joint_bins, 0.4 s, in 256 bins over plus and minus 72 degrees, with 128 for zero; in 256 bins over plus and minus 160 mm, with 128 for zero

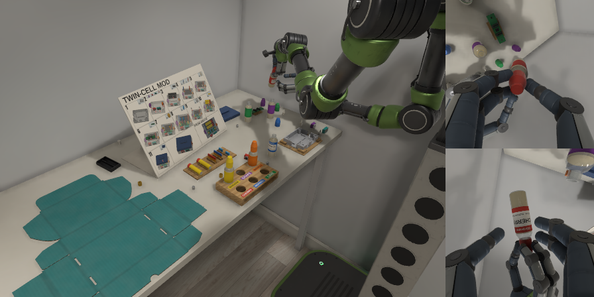R joints 2 -14 98 -114 -36 4, 592 -285 997, 99 5 -9, -8 94 -35, 42, tips 0 -30 145, 12 29 147, -12 29 147. L joints -43 30 79 -9 -41 -168, 625 -263 1042, 37 -30 -88, 73 -50 47, 11, tips 0 14 144, 12 -18 146, -12 -10 144. Torso joints 697. Base. Camera -121 891 1545, 55 -61 -57, -73 -69 3

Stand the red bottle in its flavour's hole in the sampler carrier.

128 125 130 127 128 129 102 128 128 128 128 128 128 128 127 128 129 115 161 115 101 143 0 128 128 128 128 128 128 128 128 128 128 128 128 128
